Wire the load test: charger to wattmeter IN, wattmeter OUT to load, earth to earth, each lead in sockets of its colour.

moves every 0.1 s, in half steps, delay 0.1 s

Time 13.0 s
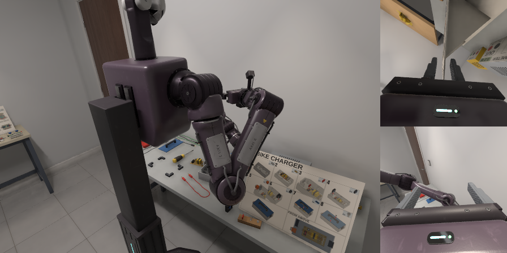C524 R537567478472507596596504527110e516614378 L561648466546544423560548564030e459590525

L463468552
L474476536
L488486516
hold
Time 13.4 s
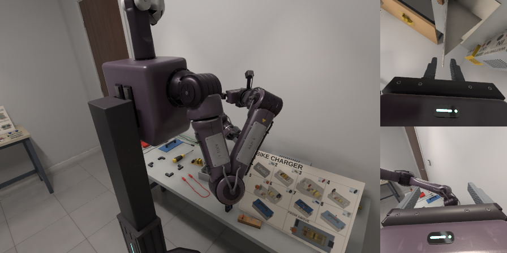C524 R537567479472507596596504527110e516614378 L555642477546544423560548564030e451587533

L497500497
L496500499
R494502500498500499460 L493500502
R483520507494500495460e493510526 L474504512506500500500
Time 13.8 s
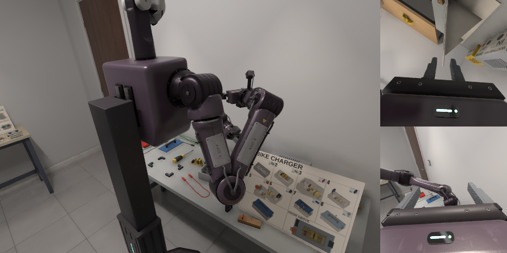C524 R537567479472507596596504527110e516614378 L555642476546544423560549564030e450587533

R474544515488498492460e484514537 L452510522516502500500
R463564521481498489460e487506515 L429514534524504500500
R455582525473498485460e490500494 L414516542528504501500
R451588523472498484460e501492474 L407520544530506502500
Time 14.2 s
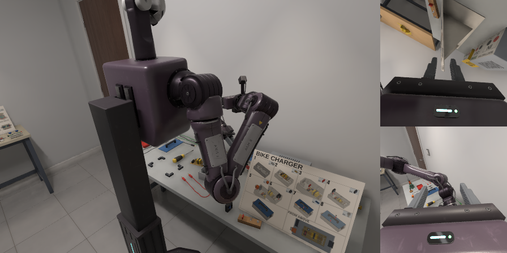C524 R532579483472520594596501528070e513616382 L543645483545554429561540569030e442586538

R451590523472496484460e523480451 L404522544533506502500
R454592523472496484465e547472448 L405522545533506502500
R456594523472496484500e564470463 L405520545531508503500
R456594523471496485500e559482490 L405520545530508505500
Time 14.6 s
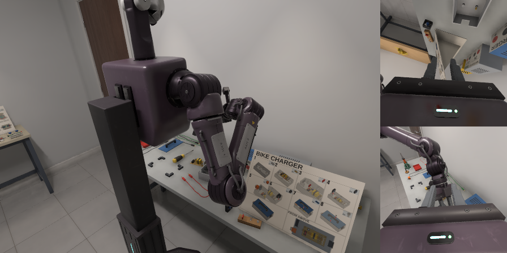C524 R521599489473543586595495532029e516612373 L522650493541571443564523574030e425580545

R456592523471496485500 L407520547530508505500
R455592522471494485500 L406520548531510503500
R452590522472494486500 L403520548531510503500e441462504
R453590520472494486500 L403520545532510506500
